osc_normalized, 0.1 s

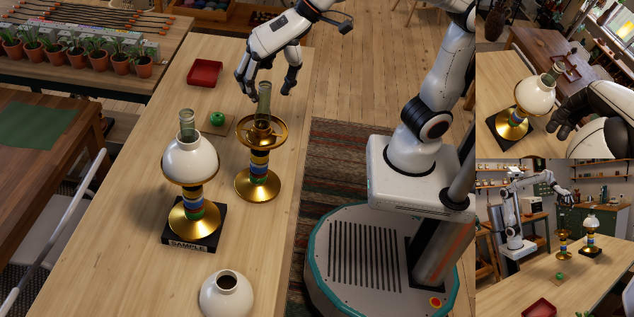R 525 254 421, 0 0 -100, 92 39 0, 56, tips 21 28 176, 34 105 178, 9 105 177, -14 57 94, -30 55 84. Base. Camera 459 1119 1052, 11 -70 -71, -98 -18 2

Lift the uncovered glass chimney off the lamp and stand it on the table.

[0.033, -0.114, 0.041, 0.000, -0.001, -0.004, 0.18, 0.000, 0.000, 0.000, 0.000, 0.000, 0.000, 0.000, 0.000, 0.000, 0.000, 0.000, 0.000, 0.000, 0.000, 0.000, 0.000, 0.000, 0.000]
